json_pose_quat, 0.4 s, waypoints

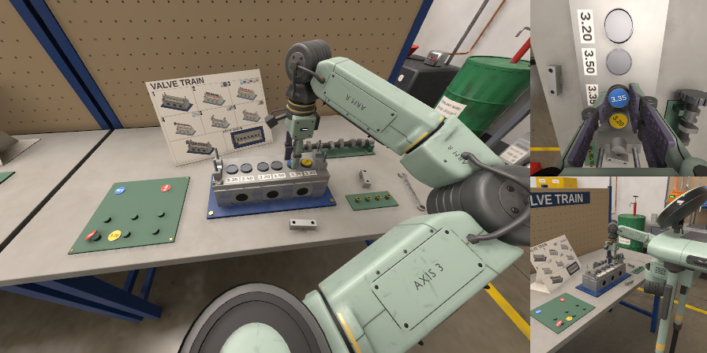R 633 -144 129, 0 0 -100, 100 0 0, 29. Base. Head -7 45. Camera 237 -10 460, 70 -9 -70, -12 -99 0
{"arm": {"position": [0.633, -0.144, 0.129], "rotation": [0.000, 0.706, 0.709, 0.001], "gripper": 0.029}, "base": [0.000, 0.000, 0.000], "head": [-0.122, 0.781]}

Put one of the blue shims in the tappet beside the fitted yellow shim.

{"arm": {"position": [0.633, -0.143, 0.129], "rotation": [0.000, 0.706, 0.708, 0.000], "gripper": 0.044}, "head": [-0.121, 0.781]}
